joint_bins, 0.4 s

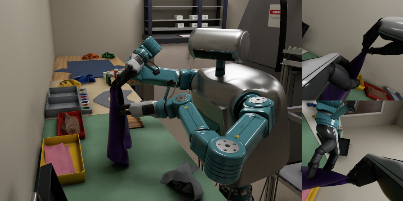R joints 107 21 -55 115 55 -78 2, 533 18 320, 74 4 -67, 20 94 27, 0, tips 13 39 125, 21 48 125, 4 50 127. L joints 94 44 -75 141 21 -67 154, 499 11 232, 32 -91 -26, -94 -33 0, 19, tips 15 -30 124, 21 -64 125, 4 -64 125. Torso joints 191. Base. Camera 701 1020 589, -27 -91 -31, -96 28 0

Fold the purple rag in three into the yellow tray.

128 128 128 128 128 128 128 0 128 128 128 128 128 128 128 128 128 128 129 128 126 128 130 127 38 128 126 128 128 131 128 128 131 128 128 128 128 128
